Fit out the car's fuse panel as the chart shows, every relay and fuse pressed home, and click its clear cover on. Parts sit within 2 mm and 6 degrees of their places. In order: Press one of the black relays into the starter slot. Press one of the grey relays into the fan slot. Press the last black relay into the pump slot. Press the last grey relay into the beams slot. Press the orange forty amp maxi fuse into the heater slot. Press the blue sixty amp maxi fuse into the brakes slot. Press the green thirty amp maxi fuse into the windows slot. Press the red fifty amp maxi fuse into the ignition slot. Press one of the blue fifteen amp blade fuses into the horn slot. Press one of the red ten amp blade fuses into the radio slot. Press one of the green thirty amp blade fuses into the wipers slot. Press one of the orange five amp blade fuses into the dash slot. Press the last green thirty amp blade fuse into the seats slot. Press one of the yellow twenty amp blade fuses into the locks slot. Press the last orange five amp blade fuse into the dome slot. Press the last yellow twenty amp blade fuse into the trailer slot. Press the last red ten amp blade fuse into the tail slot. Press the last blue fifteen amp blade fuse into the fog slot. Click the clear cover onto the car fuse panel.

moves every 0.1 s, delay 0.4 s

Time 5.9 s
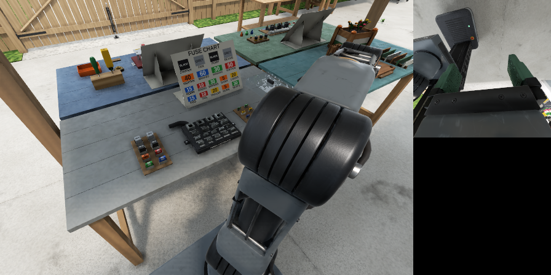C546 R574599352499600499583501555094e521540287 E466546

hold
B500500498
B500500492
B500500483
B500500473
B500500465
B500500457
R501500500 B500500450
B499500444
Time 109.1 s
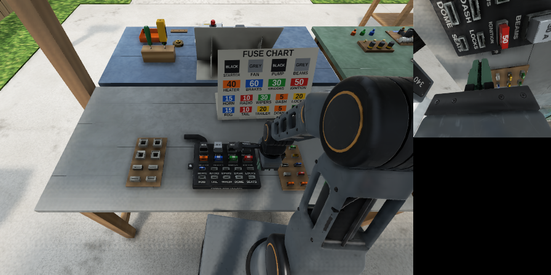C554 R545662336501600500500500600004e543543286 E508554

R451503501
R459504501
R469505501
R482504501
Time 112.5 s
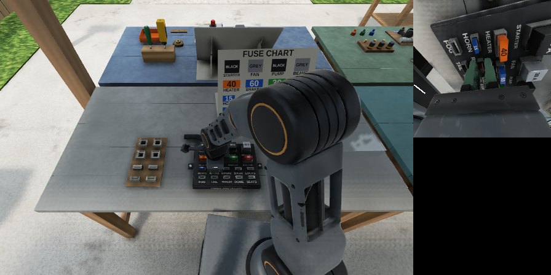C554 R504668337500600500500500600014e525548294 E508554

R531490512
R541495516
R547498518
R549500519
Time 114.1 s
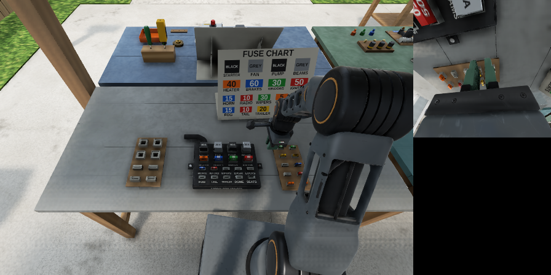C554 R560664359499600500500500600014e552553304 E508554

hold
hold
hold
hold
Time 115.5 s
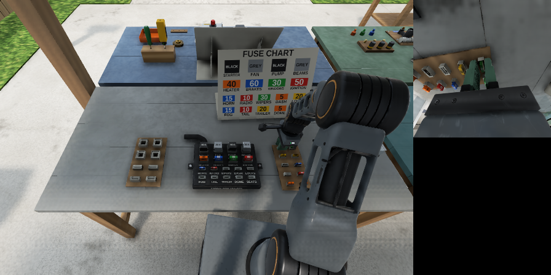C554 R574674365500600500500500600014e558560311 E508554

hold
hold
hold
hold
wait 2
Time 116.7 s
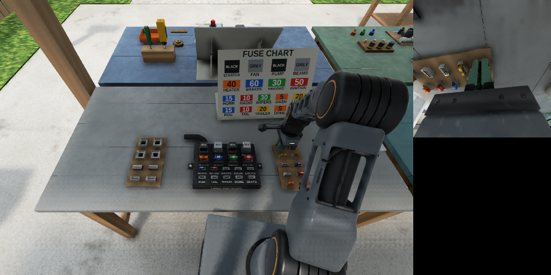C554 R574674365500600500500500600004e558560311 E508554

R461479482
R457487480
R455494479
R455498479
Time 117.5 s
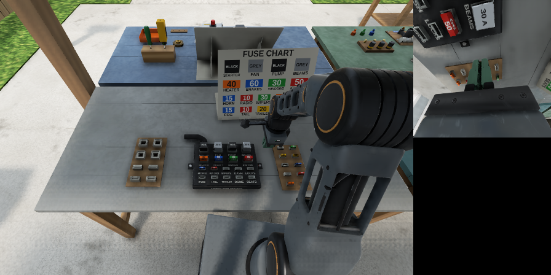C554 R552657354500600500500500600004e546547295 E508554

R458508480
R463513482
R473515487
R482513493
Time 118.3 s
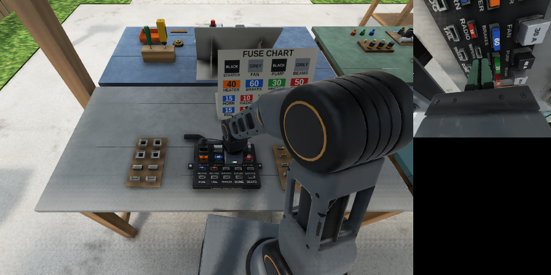C554 R518661338501600500500500600004e533544288 E508554

hold
hold
hold
R500502500
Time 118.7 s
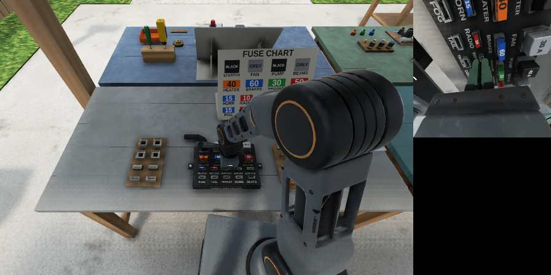C554 R516664337500600500500500600004e532545290 E508554

R500505500
R500507500
R500508500
R501511500
R501514500
R501517500
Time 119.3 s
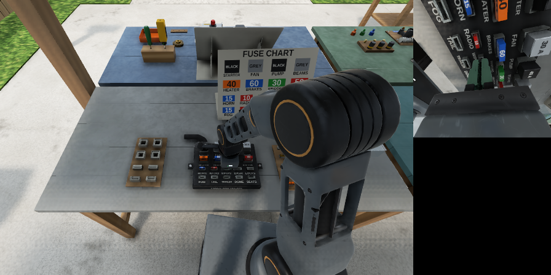C554 R516665337500600500500500600004e531545291 E508554

R500519500500500500500
hold
R500513500
R500506500
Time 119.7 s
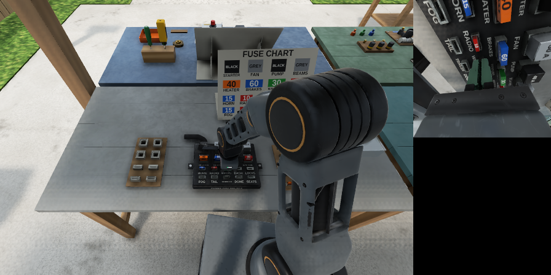C554 R516667337500600500500500600004e531547294 E508554

R500499500
R500498500
hold
hold
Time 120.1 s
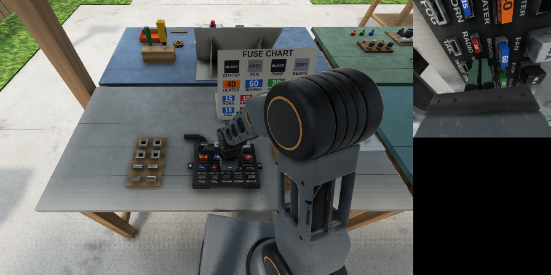C554 R515668338500600501500499600004e530547294 E508554

R500497500500500500510
hold
hold
hold
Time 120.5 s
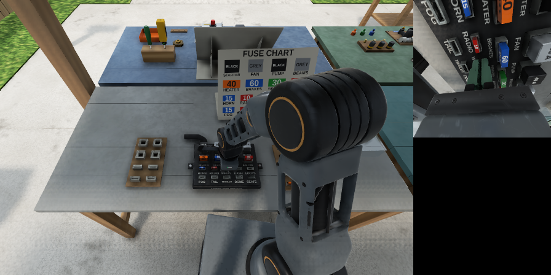C554 R516668337500600500500500600004e531547293 E508554

hold
hold
R501499500
R501496500
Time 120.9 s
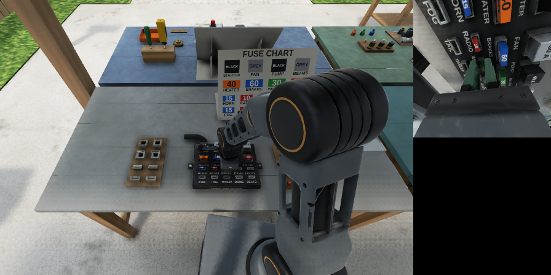C554 R516667337500600500500500600014e531546293 E508554

R502493500
R506491498
R515491497
R527495494
R538499492
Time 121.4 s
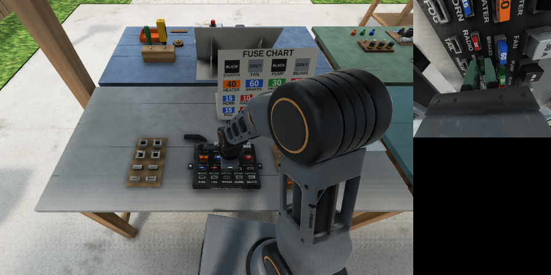C554 R516666337500600500500500600014e531546292 E508554

R545500490
R549500490
R550500490
R550500490500500499500
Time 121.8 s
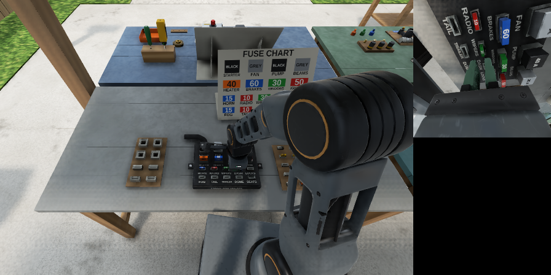C554 R524663335500600500500500600014e535544288 E508554

R551501489
R550505489
R550510489
R545513491
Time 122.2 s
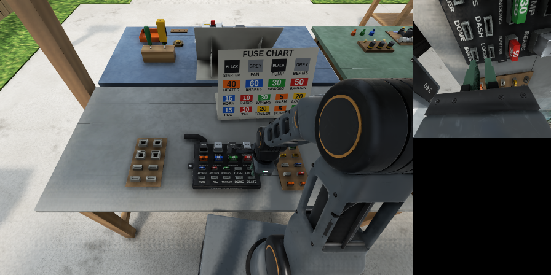C554 R544663331499600500500500600014e542542285 E508554

R536513493
R525510495
R514506497
hold
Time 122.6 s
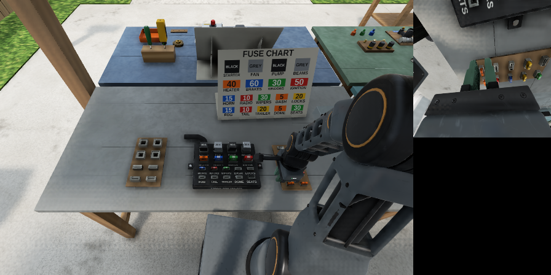C554 R565666326499600500500500600014e551543285 E508554

hold
hold
hold
hold
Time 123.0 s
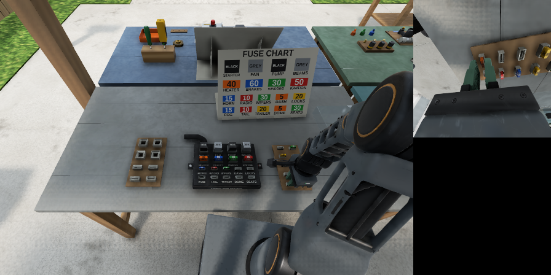C554 R574669324499600500500500600014e557545288 E508554

hold
R501505500
R501509501
R501510501
R500508500
R500505499
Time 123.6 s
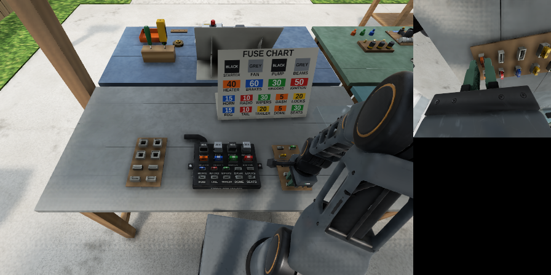C554 R574669324500600500500500600014e557545288 E508554

R500502500
R500501500
R500501500500500499486
R500500500
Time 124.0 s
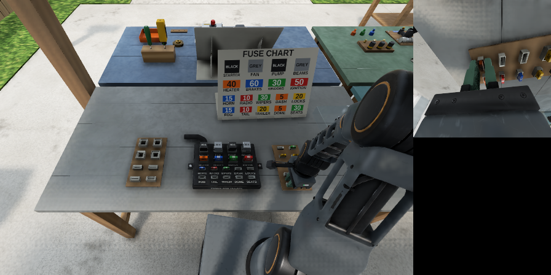C554 R574673325500600500500500600014e559547291 E508554

R500500500500500500500
hold
R500500500
hold
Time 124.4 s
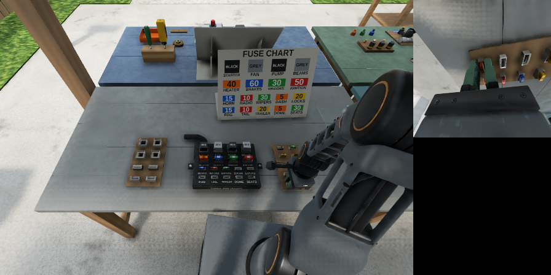C554 R574674325500600500500500600014e559547292 E508554

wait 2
R500495500
R499488500
R496481501
R490478502
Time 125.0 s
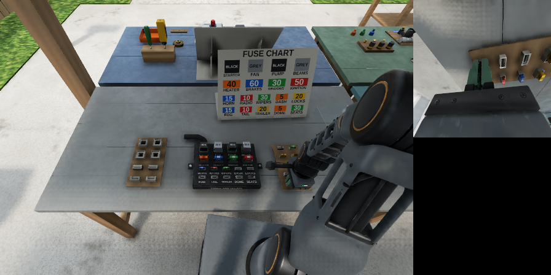C554 R574674325500600500500500600004e559547292 E508554

R478478506
R467482509
R458489511
R453496512
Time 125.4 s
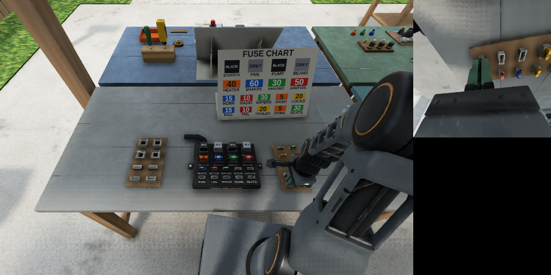C554 R573669325500600500500500600004e556545288 E508554

R451499513
R451500513
R451502513
R453504512
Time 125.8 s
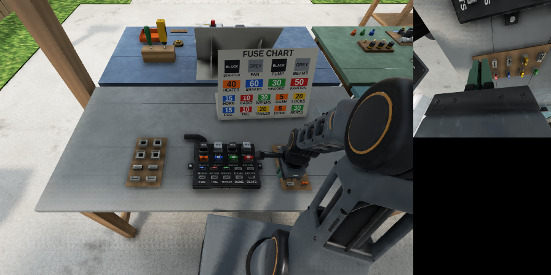C554 R561662328501600500500500600004e549541282 E508554

R461505511
R470505508
R482504505
R491502503500500501500
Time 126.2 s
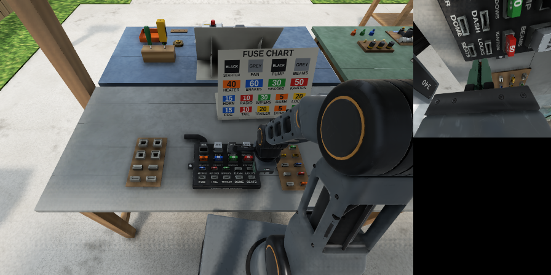C554 R541662333501600500500500600004e542542285 E508554

hold
hold
hold
hold
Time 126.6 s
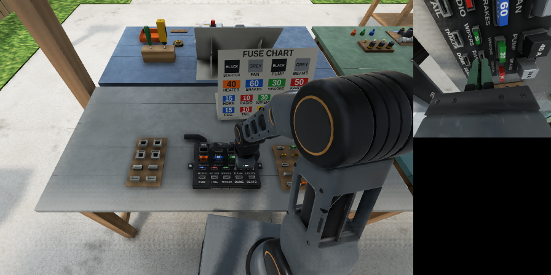C554 R528663337501600500500500600004e537544289 E508554

hold
R500503499
R500505499
R500507500
R500508500
R500511500
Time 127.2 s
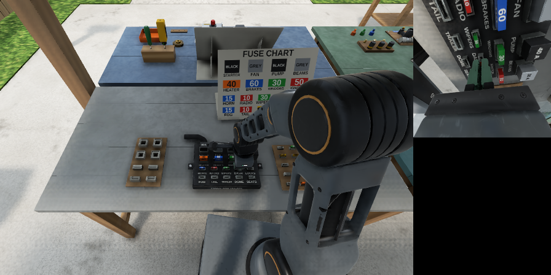C554 R527664337500600500500500600004e536544289 E508554

R500514499
R500517499
R500520499
R500516499
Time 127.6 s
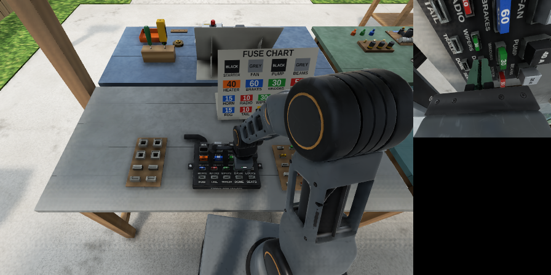C554 R527667337500600500500500600004e536545292 E508554

R501513499
R500506499
R500499500
R500497500
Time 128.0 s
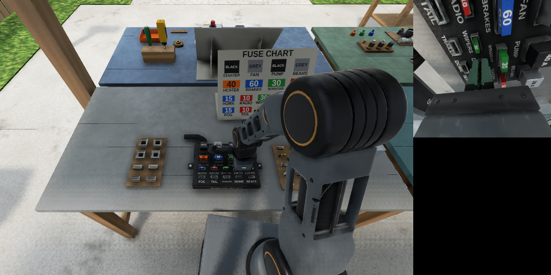C554 R527668338500600501500499600004e535546294 E508554

hold
hold
R500497500500500500510
hold
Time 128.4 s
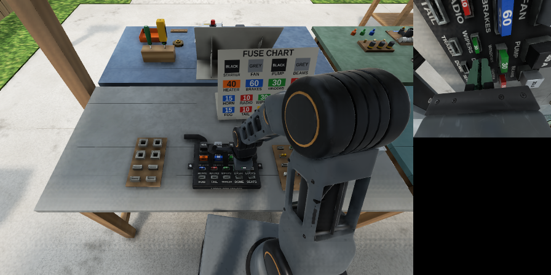C554 R527668337500600500500500600004e536546293 E508554

hold
hold
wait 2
R501500499
R501496499
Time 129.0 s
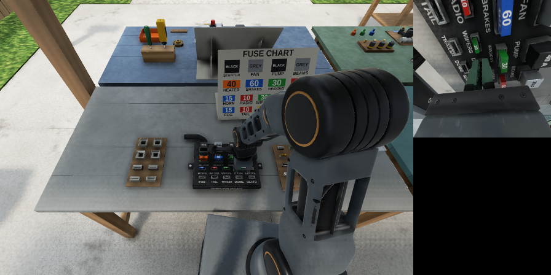C554 R527668337500600500500500600010e536546293 E508554

R501491500
R506486503
R514485507
R526488512
R536493517
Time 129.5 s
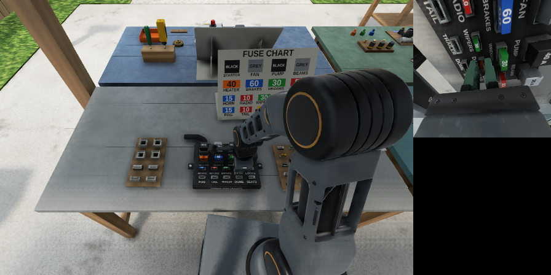C554 R527667337500600500500500600014e536545292 E508554

R544497521
R548499522
R550500522
R549501522
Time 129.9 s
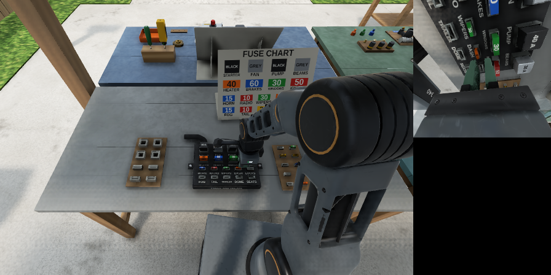C554 R533661340500600500500500600014e539544289 E508554

R549505523
R550509524
R549515523
R547518522
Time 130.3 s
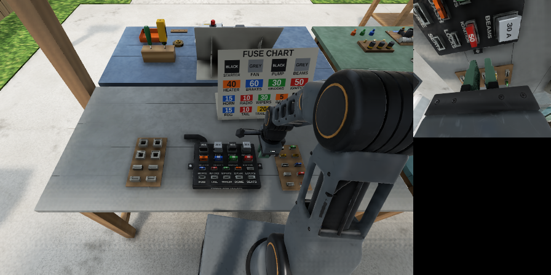C554 R552660348499600500500500600014e547546293 E508554

R540518518
R531515514
R518509509
R508504504
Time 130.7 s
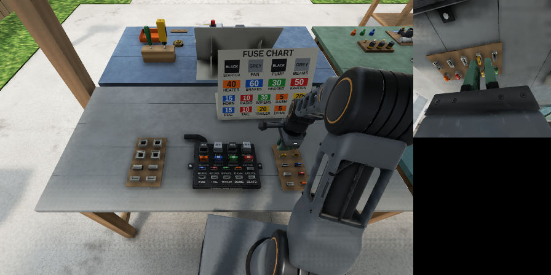C554 R570663357499600500500500600014e556552302 E508554

R502502501
hold
hold
hold
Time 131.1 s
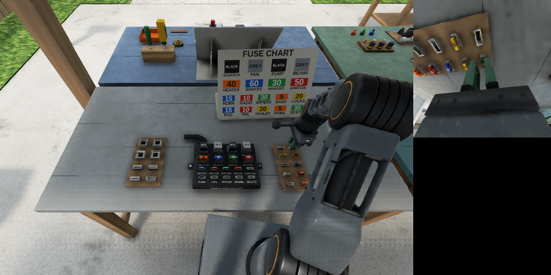C554 R586670364499600500500500600014e563560309 E508554

hold
R500504500
R499508501
R499510501
R500508500
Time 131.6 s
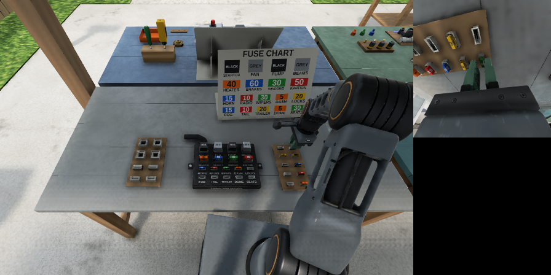C554 R587670364500600500500500600014e564560309 E508554

R500505500
R500502500
hold
R500500500500500500486
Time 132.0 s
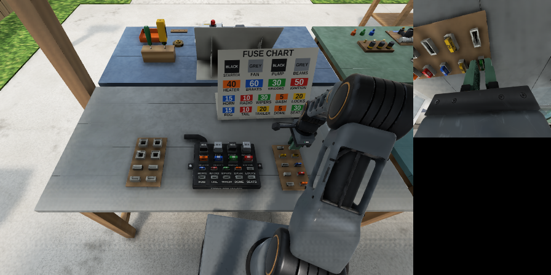C554 R586673365500600500500500600014e564562310 E508554

hold
hold
hold
hold
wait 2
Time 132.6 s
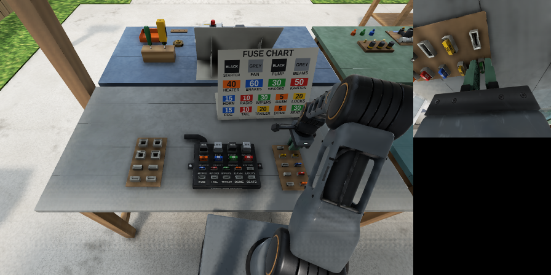C554 R586674365500600500500500600014e564562311 E508554

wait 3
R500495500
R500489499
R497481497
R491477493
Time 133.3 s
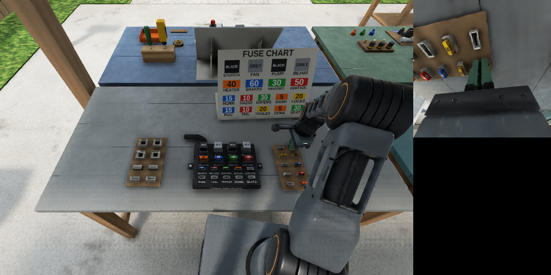C554 R586674365500600500500500600004e564562311 E508554

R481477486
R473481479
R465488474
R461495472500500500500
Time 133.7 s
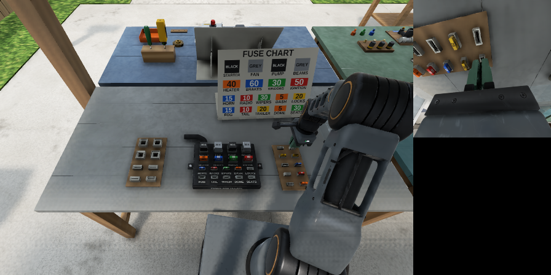C554 R585668364500600500500500600005e563560309 E508554

R459499470
R459500469
R459500469
R459500470
